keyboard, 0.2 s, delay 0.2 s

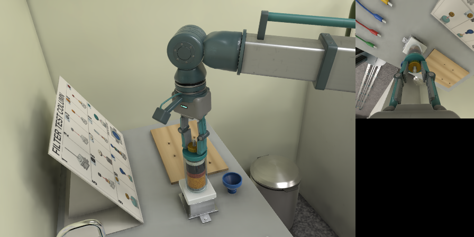R 6 408 568, 0 100 0, -78 0 62, 30. Camera 600, -4 51 86, 100 8 0

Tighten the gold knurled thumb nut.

> z22
